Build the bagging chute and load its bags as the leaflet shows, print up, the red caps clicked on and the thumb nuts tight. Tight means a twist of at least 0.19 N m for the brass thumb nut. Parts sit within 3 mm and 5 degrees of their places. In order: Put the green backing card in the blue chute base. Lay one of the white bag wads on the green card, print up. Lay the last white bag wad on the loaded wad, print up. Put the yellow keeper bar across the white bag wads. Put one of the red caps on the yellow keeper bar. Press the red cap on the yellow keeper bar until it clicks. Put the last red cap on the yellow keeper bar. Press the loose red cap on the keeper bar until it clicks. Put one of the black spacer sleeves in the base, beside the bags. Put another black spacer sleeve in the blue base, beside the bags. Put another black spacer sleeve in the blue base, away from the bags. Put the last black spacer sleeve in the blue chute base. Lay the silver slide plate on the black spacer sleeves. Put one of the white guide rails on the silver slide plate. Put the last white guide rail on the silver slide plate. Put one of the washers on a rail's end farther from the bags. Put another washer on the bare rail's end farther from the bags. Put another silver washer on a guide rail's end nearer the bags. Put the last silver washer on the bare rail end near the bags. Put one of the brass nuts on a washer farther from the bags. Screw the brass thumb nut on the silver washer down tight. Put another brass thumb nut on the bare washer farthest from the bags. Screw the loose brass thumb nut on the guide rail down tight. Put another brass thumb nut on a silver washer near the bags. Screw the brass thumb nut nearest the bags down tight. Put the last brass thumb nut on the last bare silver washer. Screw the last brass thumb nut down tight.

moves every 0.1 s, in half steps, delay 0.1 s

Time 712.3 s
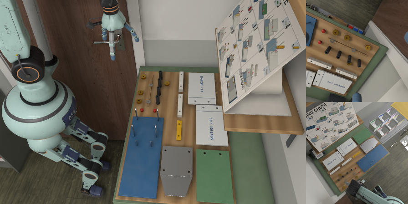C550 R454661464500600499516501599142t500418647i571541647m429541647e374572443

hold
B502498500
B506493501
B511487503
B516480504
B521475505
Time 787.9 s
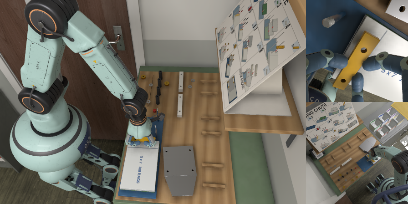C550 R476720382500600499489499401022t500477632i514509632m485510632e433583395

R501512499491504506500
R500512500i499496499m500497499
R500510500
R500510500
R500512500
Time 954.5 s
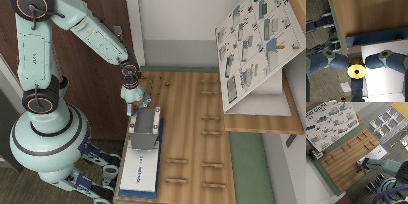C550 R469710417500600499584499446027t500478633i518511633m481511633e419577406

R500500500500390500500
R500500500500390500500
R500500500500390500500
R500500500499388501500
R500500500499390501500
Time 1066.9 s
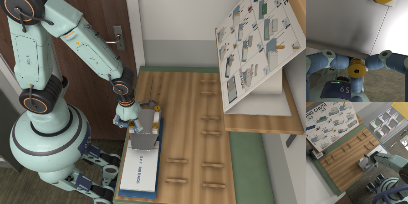C550 R466710395500600500483499401026t500479632i518511632m482510633e417576401

R500500500500388500500i501500501m500501500
R500500500500388500500
R500500500500390500500
R500500500500388500500
R500500500500388500500
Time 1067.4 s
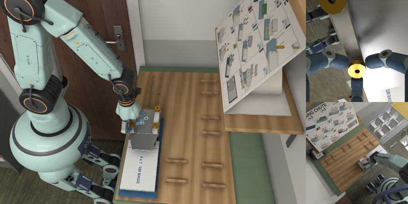C550 R466710395500600499577500436027t500479633i519511633m482511633e417576401

R500500500500388500500
R500500500501388501500
R500500500501390501500
R500500500500390500500
R500500500500390500500
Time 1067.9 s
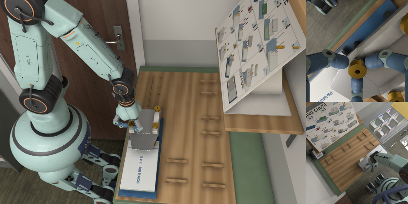C550 R466710395500600500594501535027t500479633i519511633m482511633e417576401

R500500500500388500500
R500500500500390500500
R500500500500390500500
R500500500500390500500
R500500500500390500500
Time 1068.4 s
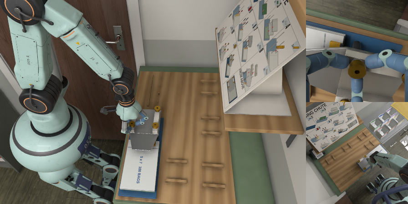C550 R466710395499600500517500599027t500479633i519511633m482511633e417576401

R500500500500388500500
R500500500501390499500
R500500500501390499500
R500500500500390500500
R500500500500390500500t500501500i499499500m501499500
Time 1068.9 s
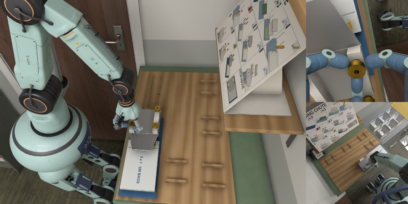C550 R466710395499600500423500563027t500479633i519511633m482511633e417576401

R500500500500424500500t500505500i495497500m505497500
R500500500499474499500
R500500500500502500500t500504500i495497500m505497500
R500500500500506500500t500500499i498499498m502499498
Rt500503498i495498496m505497496
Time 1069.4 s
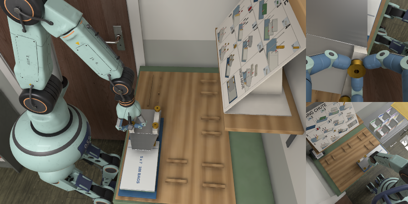C550 R466710395499600500407500537021t500482633i516509634m484509634e417576401

Rt500503497
hold
R500500500500530500500m504497497
R500498500500578500500
R500498500500608500500t500502499
R500500500500614500500
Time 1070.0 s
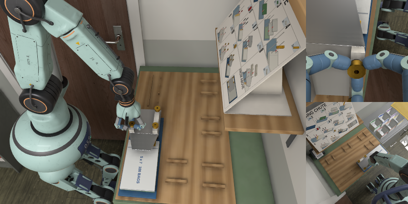C550 R466710395500600500428500569020t500482632i516509633m485509633e417576401

R500500500500616500500
R501498499500616500500
R501498499500616500500
R500500500500616500500
R500500500500616500500m504496497
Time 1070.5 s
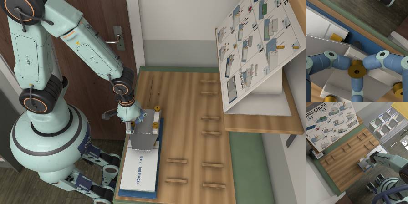C550 R466710396500600499529501596020t500482632i516509633m485509633e417576401

R501500499500616500500
R499500499500616500500
R499498499500614500500
R499498499500614500500
R499500499501616499500
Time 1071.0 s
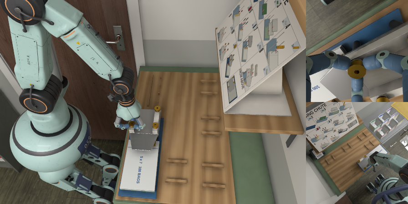C550 R466710396500600499598501519020t500482632i516509633m485509633e417576401

R499500499501618499500
R499498499500616500500
R500500500501616501500
R500500500500616500500
R499498499500616500500
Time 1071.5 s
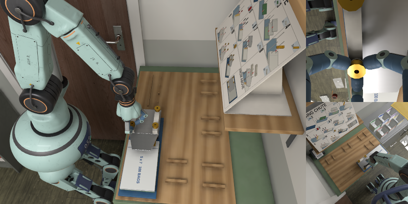C550 R466711395499600500562500422020t500482632i516509632m485509633e417576401

R497500500500616500500
R499500501500616500500
R500500500500616500500
R500500500500616500500
R500498500500616500500
